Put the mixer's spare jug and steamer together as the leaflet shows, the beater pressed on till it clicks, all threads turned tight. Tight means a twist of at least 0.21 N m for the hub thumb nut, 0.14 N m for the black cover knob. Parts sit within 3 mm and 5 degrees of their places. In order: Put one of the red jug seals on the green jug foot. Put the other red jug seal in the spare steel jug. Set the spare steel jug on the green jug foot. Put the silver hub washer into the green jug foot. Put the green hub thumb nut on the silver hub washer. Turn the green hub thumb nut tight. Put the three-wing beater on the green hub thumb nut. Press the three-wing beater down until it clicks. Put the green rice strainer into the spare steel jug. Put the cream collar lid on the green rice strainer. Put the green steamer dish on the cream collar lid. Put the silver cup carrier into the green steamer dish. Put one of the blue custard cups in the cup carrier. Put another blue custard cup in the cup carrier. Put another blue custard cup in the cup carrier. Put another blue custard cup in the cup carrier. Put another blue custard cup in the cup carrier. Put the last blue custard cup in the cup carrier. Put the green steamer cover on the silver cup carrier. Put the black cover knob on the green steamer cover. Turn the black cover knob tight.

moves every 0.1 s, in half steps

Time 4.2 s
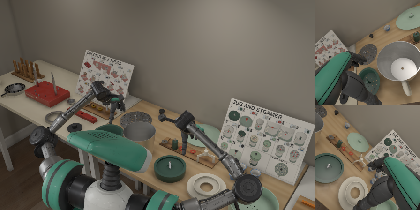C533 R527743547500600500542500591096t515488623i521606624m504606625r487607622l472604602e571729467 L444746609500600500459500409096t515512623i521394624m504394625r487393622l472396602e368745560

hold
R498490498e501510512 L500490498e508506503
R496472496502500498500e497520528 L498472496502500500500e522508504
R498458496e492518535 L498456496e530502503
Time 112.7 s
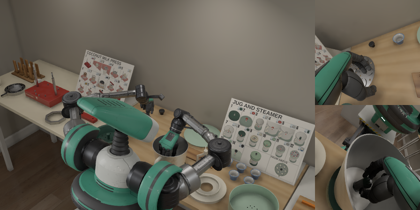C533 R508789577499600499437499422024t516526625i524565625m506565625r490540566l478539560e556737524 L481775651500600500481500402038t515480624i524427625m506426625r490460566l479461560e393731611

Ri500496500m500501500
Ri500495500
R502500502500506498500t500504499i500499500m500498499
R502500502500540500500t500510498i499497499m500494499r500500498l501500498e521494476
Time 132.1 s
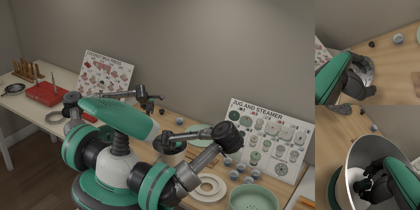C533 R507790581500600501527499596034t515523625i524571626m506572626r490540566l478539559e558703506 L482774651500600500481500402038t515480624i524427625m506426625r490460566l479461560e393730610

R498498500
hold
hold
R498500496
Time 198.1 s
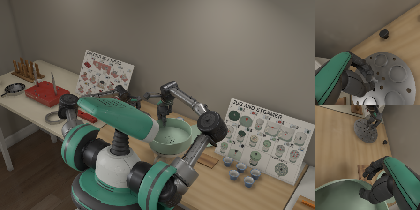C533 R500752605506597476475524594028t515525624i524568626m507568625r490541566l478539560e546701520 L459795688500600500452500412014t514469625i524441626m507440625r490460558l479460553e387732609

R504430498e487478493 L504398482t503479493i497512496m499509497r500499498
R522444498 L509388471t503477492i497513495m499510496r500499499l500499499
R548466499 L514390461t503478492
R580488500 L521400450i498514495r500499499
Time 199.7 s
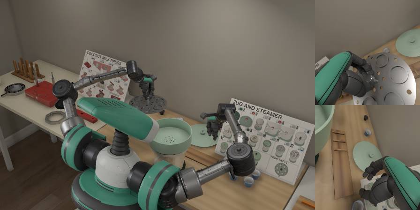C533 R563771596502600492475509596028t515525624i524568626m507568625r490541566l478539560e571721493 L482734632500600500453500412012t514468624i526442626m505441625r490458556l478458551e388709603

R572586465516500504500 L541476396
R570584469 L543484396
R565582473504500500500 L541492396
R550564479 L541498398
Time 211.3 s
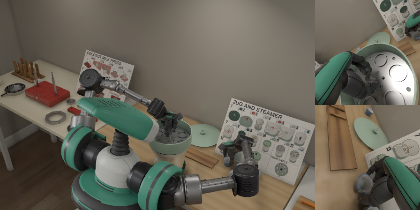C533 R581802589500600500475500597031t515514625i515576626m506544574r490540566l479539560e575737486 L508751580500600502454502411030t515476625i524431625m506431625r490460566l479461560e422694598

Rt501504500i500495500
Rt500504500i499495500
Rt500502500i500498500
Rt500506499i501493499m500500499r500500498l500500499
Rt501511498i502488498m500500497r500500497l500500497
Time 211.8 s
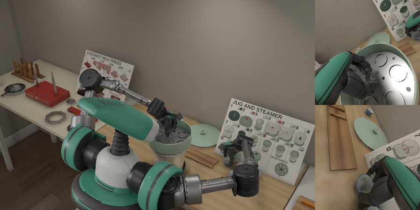C533 R581802589500600500475500597028t515516625i515574626m506544574r490540566l479539560e575737486 L508751580500600502454502411030t515476625i524431625m506431625r490460566l479461560e422694598

Rt501513498i501487497r500500497
Rt501514498i501486497m500500497r500500497l501500497
Rt501514498i501486497m500500497r500500497
Rm500500497r500500497l501501498
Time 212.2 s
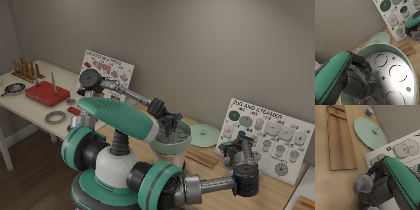C533 R581802589500600500475500597027t515517624i515573625m506544570r490540562l479539556e575737486 L508751580500600502454502411030t515476625i524431625m506431625r490460566l479461560e422694598

Rm500500497r500500497l500500498
hold
Rm500500497r500501497l500500498 L500486500
L498464500e491486489
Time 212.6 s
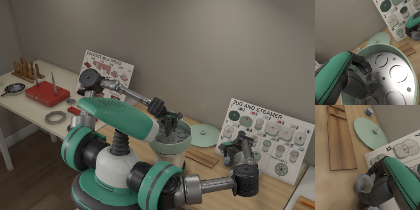C533 R581802589500600500475500597027t515517624i515572625m506544566r490540558l479539553e575737486 L508749580500600502454502411030t515476625i524431625m506431625r490460566l479461560e422694598

R498486500m500500497l500501498 L499442506e487482487
R498464500 L502432518e485486490
R492436501m500501498r500501499l500501499 L506438539500502500500
R484414502e499464494 L509458563500504500500
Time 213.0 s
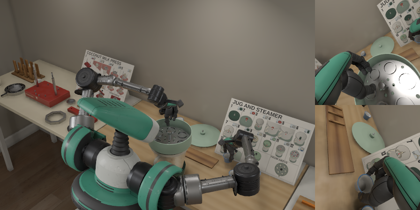C533 R580793589500600500475500597027t515517624i515572625m506544563r490541557l478541551e575734485 L509736586500600502453502412030t515476625i524431625m506431625r490460566l479461560e419691597

R473398505e497458494 L513482586500506500500
R465394506r499501499l500501499e494454495 L515502602500506500500
R457396506500496500500 L519518607500508498500
R453400507500494500500 L519530609500508498500
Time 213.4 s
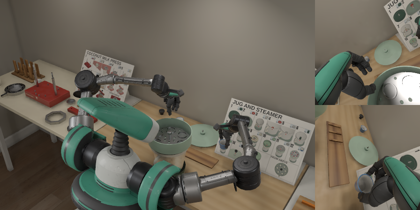C533 R572772590501600501473499596027t515517624i515572625m506545563r490542556l478542551e574726484 L512738606500600502449502414030t515476625i524431625m506431625r490460566l479461560e416697601

R447400508500492502500 L519536607500510498500e494536523
R445402508498492502500 L517540604500510500500e498532520
R439404506498490500500 L515544602500510500500e500532518
R435408503500490500500 L515548602500508498500
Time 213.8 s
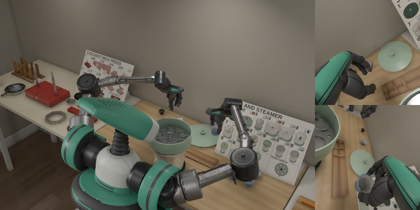C533 R560752591500600500467500595027t515517624i515572625m506545563r490542556l478542551e572718486 L515746628500600501443501418030t515476625i524431625m506431625r490460566l479461560e415704606

R428416500500490500500 L518554600500510498500
R420424498500490500500e485464510 L520558597500510498500
R410438495500492502500e483460510 L518562592500510498500
R403452490500494502500 L517566588500510498500
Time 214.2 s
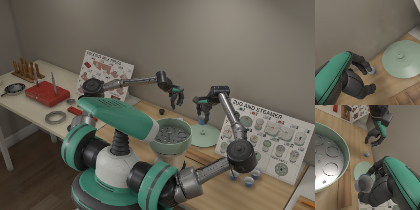C533 R543737591500600500462500592027t515517624i515572625m506545563r490542556l478542551e569710488 L518758648500600500437500422030t515476625i524431625m506431625r490460566l479461560e419713609

R399472483 L517572584500510498500
R399490481 L518578580500508498500
R417510485 L518582576500508498500
R445530490e498494500 L519586572500508498500e546550503
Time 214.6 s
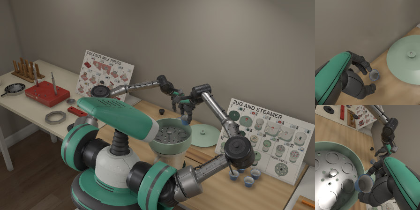C533 R525737587500600500461500592027t515517624i515572625m506545563r490542556l478542551e567706489 L521774665500600499433499426030t515476625i524431625m506431625r490460566l479461560e426723611

R471542493e502504496 L519588568502508498500e555552498
R490546497e506512497 L519588566502508498500
R498536498e506512499 L514576554
R500520500e502504500 L510562537
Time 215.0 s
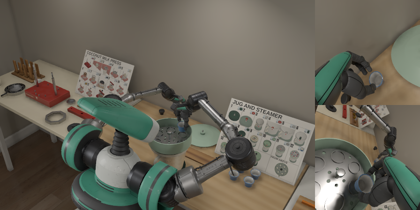C533 R522745587500600500461500592027t515517624i515572625m506545563r490542556l478542551e567708488 L523791678500600499429499429030t515476625i524431625m506431625r490460566l479461560e438735610

R500504498500498500500 L508536521500502498500
L505516509
L502502502502500500500
hold
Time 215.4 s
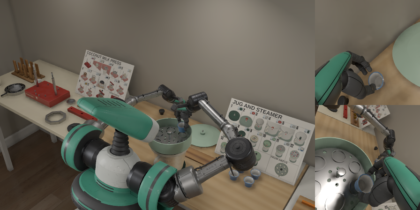C533 R522745586500600500460500592027t515517624i515572625m506545563r490542556l478542551e568708488 L524795680500600500429500430030t515476625i524431625m506431625r490460566l479461560e444739608

hold
hold
Lt500501500i500498501
Lt500509501i499489502m499508496
Lt500522502i496477502m499521478
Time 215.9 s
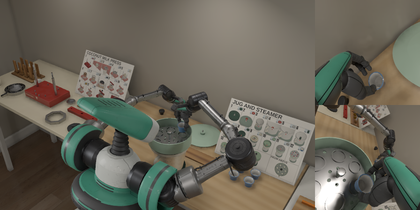C533 R523745586500600500460500592027t515517624i515572625m506545563r490542556l478542551e568708488 L524795680500600500429500430037t515481625i523423627m506437622r490460566l479461560e443739608

Lt500530499i494471498m500522463
Lt500526497i494477496m499512461
Lm501505474
Li497495498m501501489
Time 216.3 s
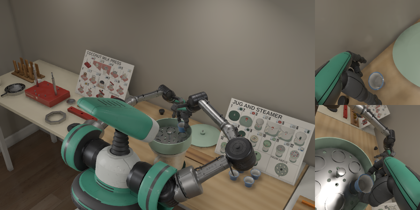C533 R523745586500600500460500592027t515517624i515572625m506545563r490542556l478542551e568708488 L524795680500600500429500430071t515511623i517395624m506456577r490460566l479461560e443739608

Lm501501495
hold
hold
Rt500514498r500501500
hold
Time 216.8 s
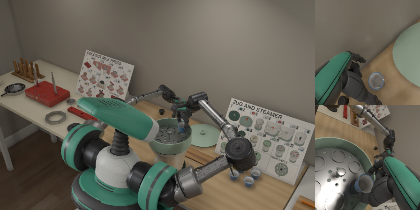C533 R523745586500600500460500592027t514517624i515572625m506545563r490543556l478542551e568708488 L524795680500600500429500430072t515512623i515394623m506456574r490460566l479461560e443739608

hold
hold
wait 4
R498514502 Lt500496501i500512502
R496528502 Lt500490501i500517502
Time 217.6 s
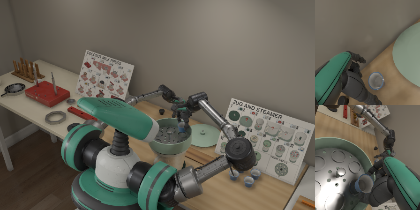C533 R522746587500600500460500592027t514517624i515572625m506545563r490543556l478542550e568708488 L524795680500600500429500430069t515511623i515398624m506456574r490460566l479461560e443739608

R496532500 Lt500487501i500516501
R500526498 Lt500488500i500505500
R500522498502500500500 Lt500495500i500501500
R500516500t502511498i501490498 Lt500495500i500509500m500500499r500500499l500500499
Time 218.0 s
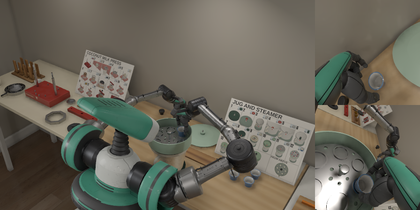C533 R522752587500600500460500592027t514517624i515572625m506545563r490543556l478542550e569710488 L524795680500600500429500430048t515496624i515412625m506456574r490460566l479461560e443739608

R498508500t500504500i500497500 Lt500498500i500503500m500500501r499500500l500501500
R498502500t500499500i500501500 Lt500495500i500503500m500500501
Rt500499500i500501500 Lt500497500i500497500r500500501
Rt500498500i500502500
